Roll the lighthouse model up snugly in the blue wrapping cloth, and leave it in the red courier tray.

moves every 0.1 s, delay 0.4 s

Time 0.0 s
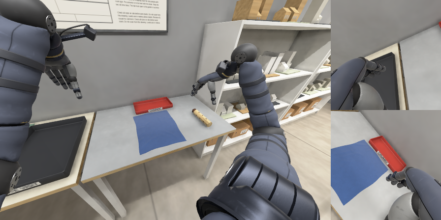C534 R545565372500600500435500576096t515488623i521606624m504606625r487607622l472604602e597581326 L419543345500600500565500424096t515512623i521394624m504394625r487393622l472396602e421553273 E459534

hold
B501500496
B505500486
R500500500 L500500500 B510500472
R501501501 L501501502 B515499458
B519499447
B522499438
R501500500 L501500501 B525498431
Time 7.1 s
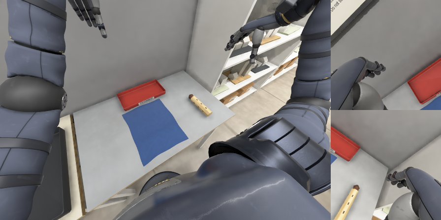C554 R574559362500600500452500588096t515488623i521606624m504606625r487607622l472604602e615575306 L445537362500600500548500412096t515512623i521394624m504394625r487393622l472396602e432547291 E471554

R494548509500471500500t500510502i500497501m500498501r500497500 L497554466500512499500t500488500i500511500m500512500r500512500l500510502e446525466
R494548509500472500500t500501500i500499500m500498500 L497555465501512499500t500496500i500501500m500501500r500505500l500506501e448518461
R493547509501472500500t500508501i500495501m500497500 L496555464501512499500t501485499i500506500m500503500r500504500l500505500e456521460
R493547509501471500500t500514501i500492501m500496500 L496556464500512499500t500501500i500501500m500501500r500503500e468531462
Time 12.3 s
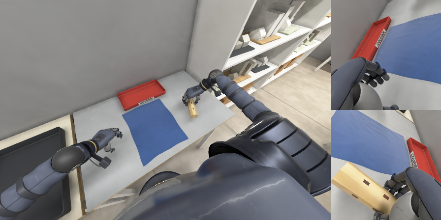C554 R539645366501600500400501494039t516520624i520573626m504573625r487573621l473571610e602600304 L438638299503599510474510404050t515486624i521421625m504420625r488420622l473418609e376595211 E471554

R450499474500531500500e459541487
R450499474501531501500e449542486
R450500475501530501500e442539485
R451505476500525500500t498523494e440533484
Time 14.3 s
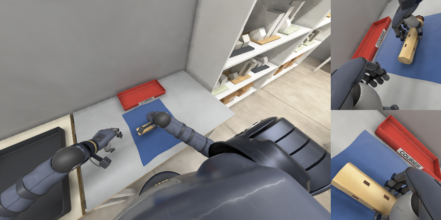C554 R479657335500600500447500585039t515519624i520573625m504573626r487573621l472570609e563633282 L438638300503599510474510404050t515486624i521421625m504420625r488420622l473418609e376595212 E471554

hold
Rt500512498i500494499m501496499r500499500
Rt501500500i500499500m500499500r500499500l500500501
Rt500499500i500502500m500502500r500502500l500502500
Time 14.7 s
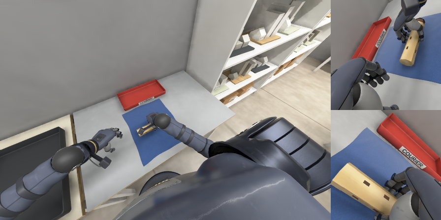C554 R479659334500600500447500585039t514519624i520573625m504573626r487573621l472570609e563633281 L438638300503599510474510404050t515486624i521421625m504420625r488420622l473418609e376595212 E471554

Rt500498500i500503500m500503500r500503500l500503500
Rt499497500i500504500m500504500r500505500l500505499
Rt500494500i500507500m500507500r500507500l500511500
Ri500505500l501508500
Rt500497500
Rl500503500
hold
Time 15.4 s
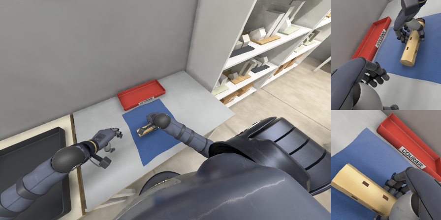C554 R479659335500600500447500585045t515516624i520577626m504576626r487576621l472573609e563633281 L438638300503599510474510404050t515486624i521421625m504420625r488420622l473418609e376595212 E471554

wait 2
R500493500 L502501499500501500500
R500481500 L505502499499503500500
R503470499500498500500 L510504498499505500500
R508465497500493500500 L513505497499507501500
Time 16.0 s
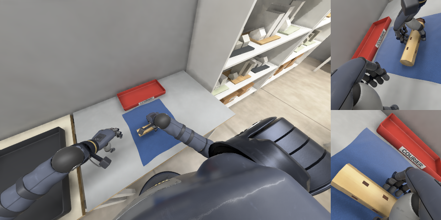C554 R479659335500600500447500585056t515511624i521581626m504582626r487582621l472584609e563633281 L438638300503599510474510404050t515486624i521421625m504420625r488420622l473418609e376595212 E471554

R515472495500485500500 L516507495500509501500
R521487492500477500500 L520508495500511501500
R524498491500473500500 L523510494499512500500
R526503491500472500500 L524510494498513501500
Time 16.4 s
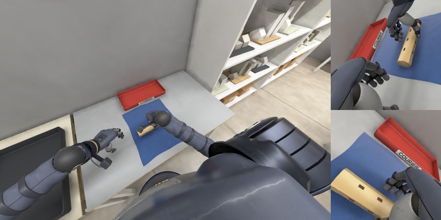C554 R480652334500600500446500584056t515511624i521581626m504582626r487582621l472584609e562633283 L441639299503600509470510405050t515486624i521421625m504420625r488420622l473418609e377595213 E471554

R527504491499471501500 L525510494498514501500
R527504490499471501500 L525510494499514501500
R526504490500471501500 L525510494499514500500
R526504490500471500500 L525511493499514500500
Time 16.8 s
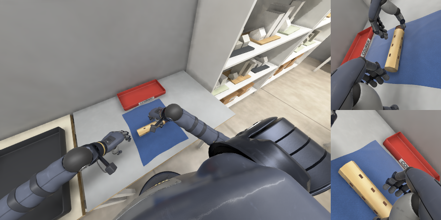C554 R488645331500600501424500565056t515511624i521581626m504582626r487582621l472584609e576627289 L449643297503600508455508411050t515486624i521421625m504420625r488420622l473418609e378598216 E471554

R527505490499471500500 L525511493499513501500
R527505491499471501500 L525510493499513501500
R527505491499471501500e520471508 L524510494499513501500
R527504491500472500500e514477507 L522509494499512500500
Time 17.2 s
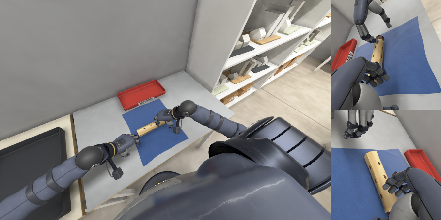C554 R499647327499600501404499527056t515511624i521581626m504582626r487582621l472584609e595614293 L459647294503600505438506422050t515486624i521421625m504420625r488420622l473418609e381600222 E471554

R525505490500473500500e510482505 L519508495499511500500
R524507488499474500500 L516507496499509501500
R521511486499480500500 L513505497499507501500
R516516486 L509504497500505500500
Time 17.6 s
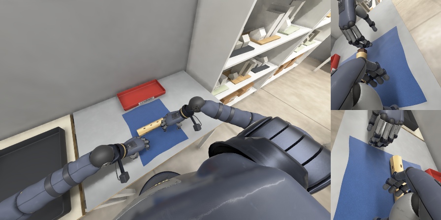C554 R511649322498600500402498479056t515511624i521581626m504582626r487582621l472584609e608597299 L471652291502600503422503437050t515486624i521421625m504420625r488420622l473418609e385604231 E471554

R509515488500498500500 L506502498500503500500
hold
L500500500
R500500500
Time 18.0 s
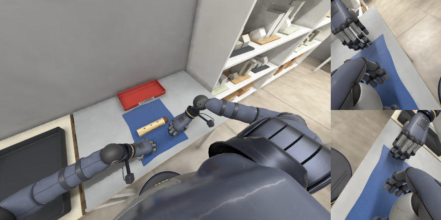C554 R520651318498600499413498451056t514511624i521581626m504582626r487582621l472584609e611593299 L477655289501600501415502447050t515486624i521421625m504420625r488420622l473418609e388605235 E471554

hold
hold
R499507500t501504500i500499500m500499500r500498500l500498500 L499507500500501500500
R497515500500501500500t501511499i500495499m500497499 L498515500e500500500
